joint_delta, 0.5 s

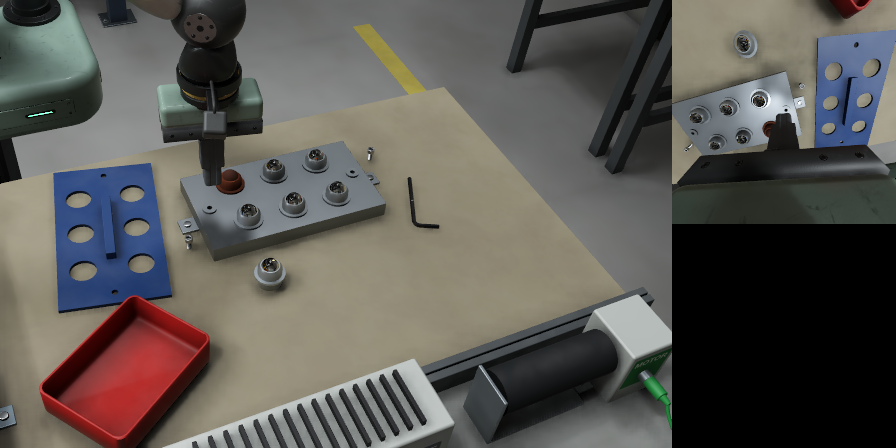R joints 7 37 54 102 -34 60 -110, 471 272 94, 0 0 -100, -17 -98 0, 0. Torso joints 482. Camera 1154 51 751, -60 36 -71, 42 90 9

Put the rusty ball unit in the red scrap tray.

R437503486542486457580548
